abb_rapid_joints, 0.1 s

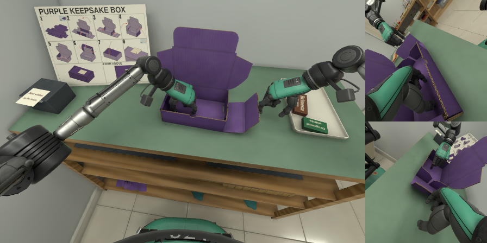R joints 55 64 -51 93 100 -73 -56, 483 -280 62, -1 -8 -100, 24 97 -8, 31, tips 15 16 124, 14 81 125, 7 44 75, -10 40 66, -21 39 59. L joints 52 24 -49 84 73 -74 -61, 516 21 19, 19 0 -98, 13 99 3, 34, tips 15 -13 124, 15 -80 126, 6 -44 75, -10 -40 66, -21 -39 60. Torso joints 273. Base. Head 3 47. Camera 116 5 470, 61 3 -79, 5 -100 0
T_ROB_R: MoveAbsJ [54.6,63.5,-50.6,93.0,99.6,-73.0,-56.4], vmax, fine, tool0;
T_ROB_R: g_MoveTo 31.3;
T_ROB_R: Set_thumb [14.8,15.9,124.3];
T_ROB_R: Set_index [14.4,80.9,125.3];
T_ROB_R: Set_middle [6.5,43.5,74.6];
T_ROB_R: Set_ring [-9.8,39.9,66.3];
T_ROB_R: Set_little [-21.3,39.1,59.4];
T_ROB_L: MoveAbsJ [52.1,24.1,-49.1,84.5,73.0,-74.3,-60.9], vmax, fine, tool0;
T_ROB_L: g_MoveTo 33.7;
T_ROB_L: Set_thumb [15.1,-13.2,124.0];
T_ROB_L: Set_index [14.9,-80.0,125.8];
T_ROB_L: Set_middle [5.8,-43.7,74.5];
T_ROB_L: Set_ring [-9.8,-40.0,66.1];
T_ROB_L: Set_little [-21.5,-39.3,59.6];
Set_torso [273.0];
Set_base [0.0,0.0,0.0];
Set_head [2.9,47.1];

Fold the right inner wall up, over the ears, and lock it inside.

T_ROB_R: MoveAbsJ [51.2,63.9,-47.4,92.2,107.2,-69.5,-60.8], vmax, fine, tool0;
T_ROB_R: g_MoveTo 33.4;
T_ROB_R: Set_thumb [14.9,15.9,124.3];
T_ROB_R: Set_index [13.7,85.1,124.8];
T_ROB_R: Set_middle [6.5,43.6,74.8];
T_ROB_R: Set_ring [-9.9,40.0,66.7];
T_ROB_R: Set_little [-20.7,39.1,59.4];
T_ROB_L: MoveAbsJ [52.2,23.2,-50.7,82.9,71.7,-74.7,-61.0], vmax, fine, tool0;
T_ROB_L: g_MoveTo 40.6;
T_ROB_L: Set_index [18.2,-93.3,125.4];
T_ROB_L: Set_middle [5.8,-43.8,73.8];
T_ROB_L: Set_ring [-9.9,-40.0,66.3];
T_ROB_L: Set_little [-21.4,-38.6,59.1];
Set_base [0.0,0.1,0.0];
Set_head [3.0,47.1];
